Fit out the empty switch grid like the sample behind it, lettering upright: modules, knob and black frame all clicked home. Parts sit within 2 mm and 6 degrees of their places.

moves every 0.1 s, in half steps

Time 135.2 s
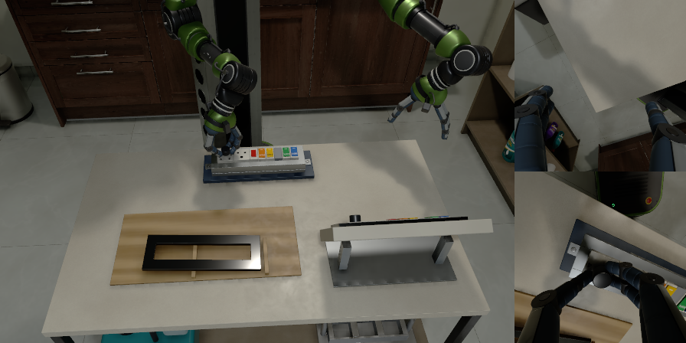C546 R475724482504600503585495553017t500482644i512515646m488518646e443663563 L612705485500600500410500544126t500575645i512426647m488426647e583626547

R498486501t500498500i500504500m500503500
R500472503t500492500i500510500m500508500
R505460506500500497500t500486500i500516500m500514500
R513456511502500493500t500488500i500513500m500511500
R527470520504500492500t500493501
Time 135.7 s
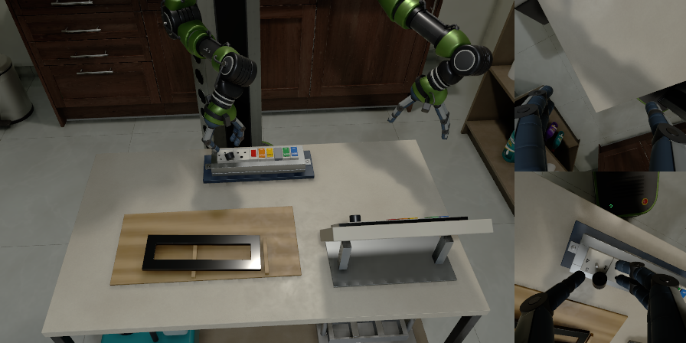C546 R477717483506600504585493553045t500469645i512531646m488531646e443663564 L612705485500600500410500544126t500575645i512426647m488426647e583626547

R539486526506500491500
R538502525
R526510518504500495500
R511516509
R504518505i500500501
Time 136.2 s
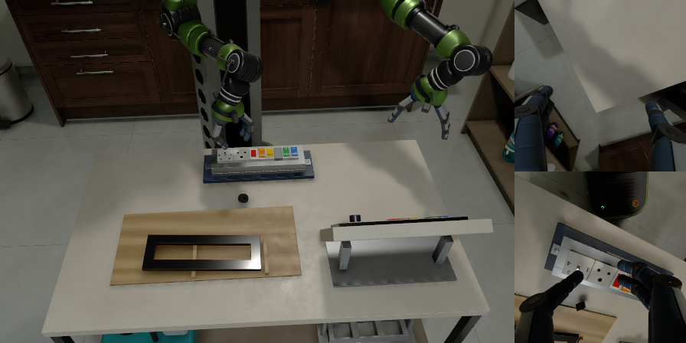C546 R483718487510599507584488553048t500467646i512532646m488532646e442663563 L612705485500600500410500544126t500575645i512426647m488426647e583626547

R497524502
R494528505
R494526505
R495520504t500499500
R498520504
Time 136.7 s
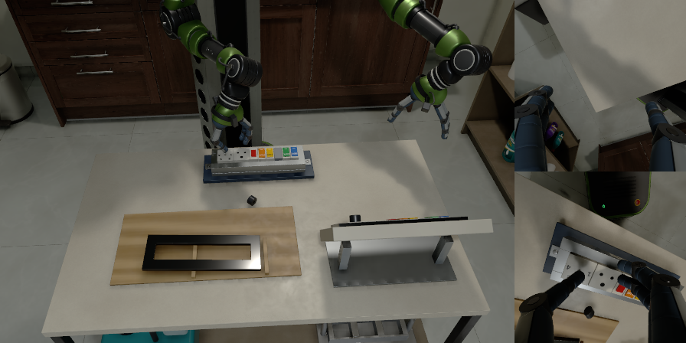C546 R482722487509599505584489553046t500469644i512533647m488532646e442663563 L612705485500600500410500544126t500575645i512426647m488426647e583626547

hold
Rt500496502
Rt500495502
hold
Rt500494503
R496522505
R496526505t500493503
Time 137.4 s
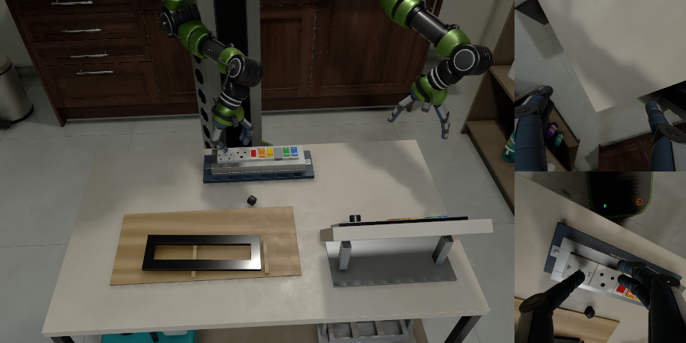C546 R482722487508600505584490553045t500470644i512533647m488532646e442663563 L612705485500600500410500544126t500575645i512426647m488426647e583625547

hold
Rt500491503
hold
Rt500490503
Rt500489503
R498528507t500488504
R496532505
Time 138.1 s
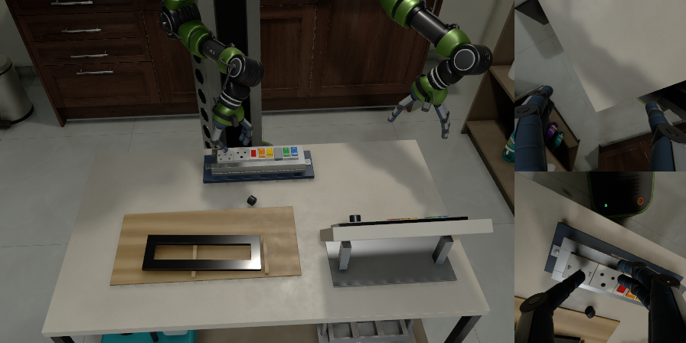C546 R482722487508600504585491553045t500470645i512533647m488532646e442663563 L612705485500600500410500544126t500575645i512426647m488426647e584625547

R495536506t500487504
R495538506
Rt500486503
Rt500485503
Rt500484503
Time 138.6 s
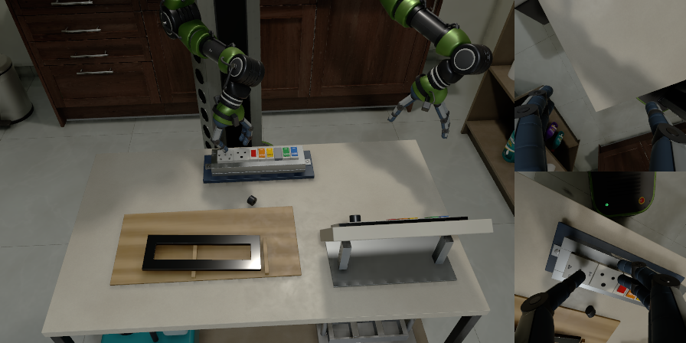C546 R482722487507600503585493553045t500470645i512533647m488532646e442663563 L612705485500600500410500544126t500575645i512426647m488426647e584625547

hold
Rt500483503
R495540506t500482503
hold
R494542505t500481503
hold
Rt500480503
hold
Rt500479503
R494536505t500490503i500497500m500498501
R498508504t500501501i500496499m500497500
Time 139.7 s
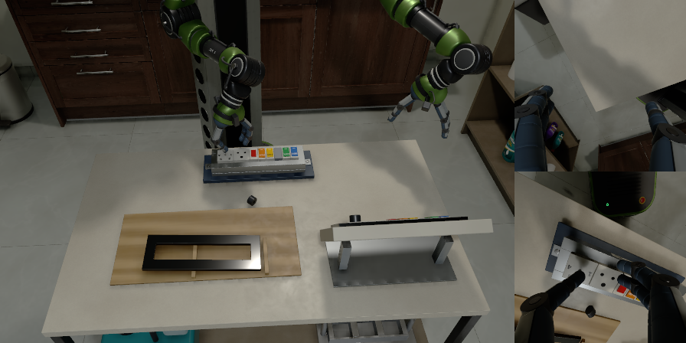C546 R482722487506600503585493553044t500470645i512531647m488531647e442663563 L612705485500600500410500544126t500575645i512426647m488426647e584625547

R504480499t500509499i500491498m500492499
R509468486504498492500t500499501i500499500m500499500
R514466465496494495500
R522486435487486499500
R531508403482476506500t500498500
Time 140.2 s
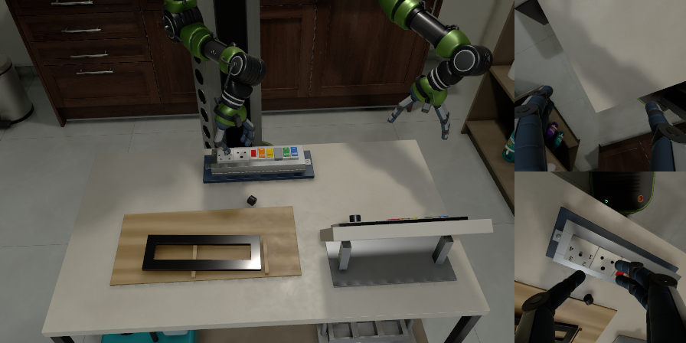C546 R485718479509600502582492557042t500470646i512529647m488529647e444664560 L612705484500600500410500544126t500575645i512426647m488426647e583626547

R538526376481468511500
R541536366482462516500
R539540373486464518500
R533542392490470517500
R525538425495480514500
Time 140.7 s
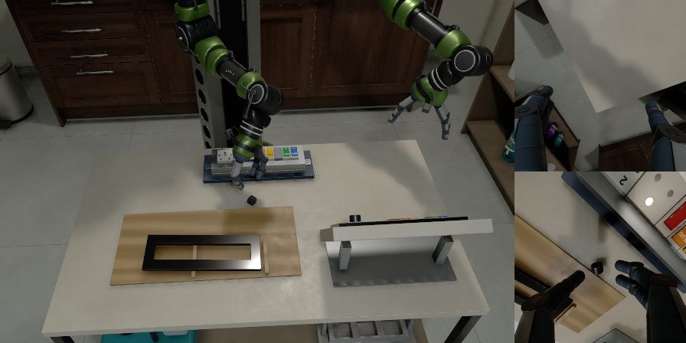C546 R493726452498600493565507576043t500469646i512529647m488529647e456664543 L612705484500600500410500544126t500575645i512426647m488426647e583626548

R514534455500486510500
R506528481
R502522493
R500514500498500501500
R500508500
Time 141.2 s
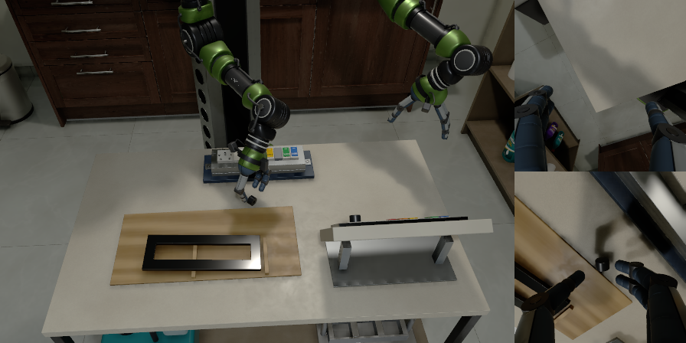C546 R495731448495600493561509578043t500469646i512529647m488529647e460663537 L612705485500600500410500544126t500575645i512426647m488426647e583626548

hold
hold
hold
R498518504t500504500i500496500m500496500
R496534505502502499500t500505500i500495500m500495500
R496542505t500505500i500495500m500495500
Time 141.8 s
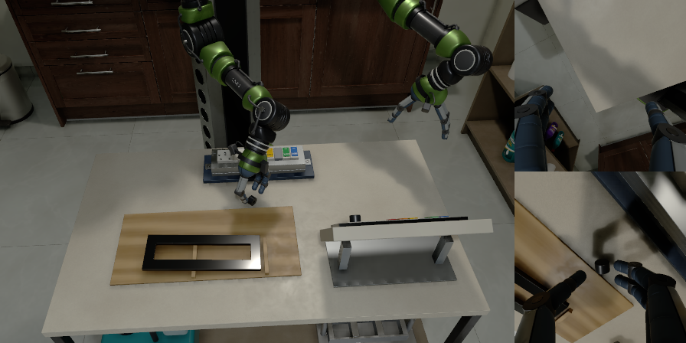C546 R495734449494600493562509578037t500472646i512526647m488527647e461663536 L612705485500600500410500544126t500575645i512426647m488426647e583626548

R497534502t500505500i500495500m500495500
R497524502t500505500i500495500m500495500
Rt500505500i500495500m500495500
R500504503t500505500i500495500m500495500
Rt500505500i500495500m500495500
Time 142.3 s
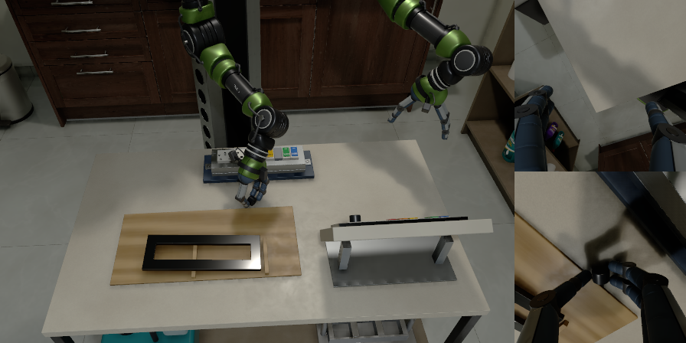C546 R494739449495600494562508578023t500480646i512519647m488520647e461662535 L612705484500600500410500544126t500575645i512426647m488426647e583626548

Rt500503500i500495500m500495500
Rt500503499i500498499m500498499
Rt500509496i500494497m500494497
Rt500515494i500490496m500489496
Rt500516493i500488495m500487495
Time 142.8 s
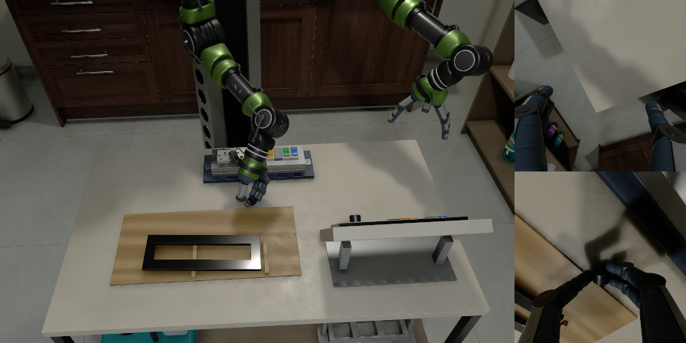C546 R494739449495600494562508578016t500484644i512514645m488519647e461662535 L612705485500600500410500544126t500575645i512426647m488426647e583626548

R498496501t500513495i500492498m500485495
R498482501498494504500i500496499m500482493
R496464498494486509500i500499500
R493456488490464524500
R488456477488444541500
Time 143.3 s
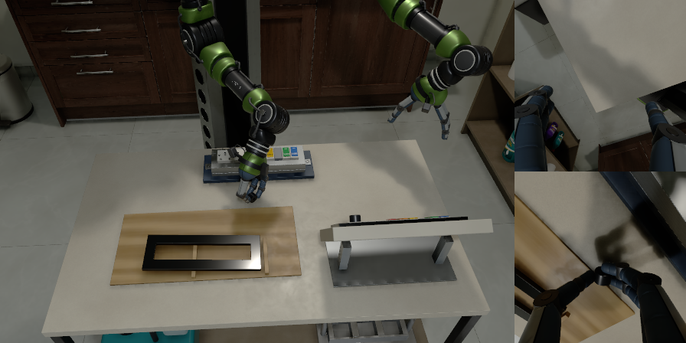C546 R494736448492599491558512581012t500486643i512510644m488520647e460663537 L612705484500600500410500544126t500575645i512426647m488426647e583626548

R486468468488430558500
R483480463493426569500
R483490463498426576500
R482496461501428579500
R480502463504430581500
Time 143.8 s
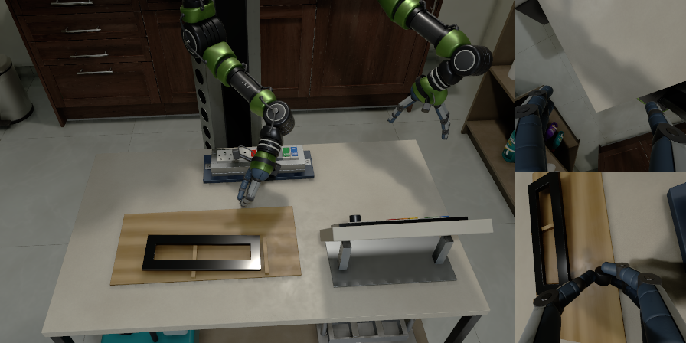C546 R490730439454584470493530595012t500486643i512510644m488520647e462662537 L612705485500600500410500544126t500575645i512426647m488426647e583626548

R480506463507434581500
R481514467509442577500
R483520470511452569500i500499500m500481492
R489526481510466552500
R493526490509478533500
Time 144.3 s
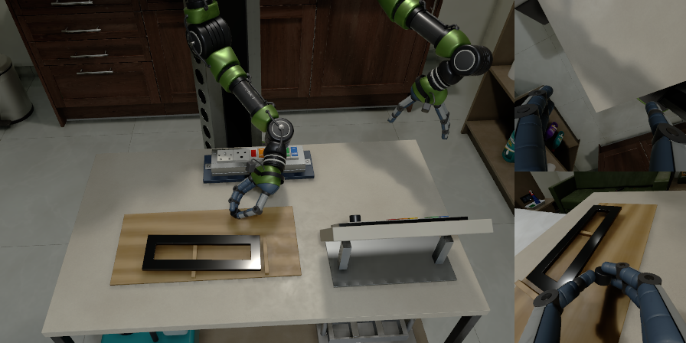C546 R486733431432553450444506583012t500486644i512510644m488519647e466661532 L612705485500600500410500544126t500575645i512426647m488426647e583626548

R496522498506488515500
R498518501
R498512501
R498508501
hold
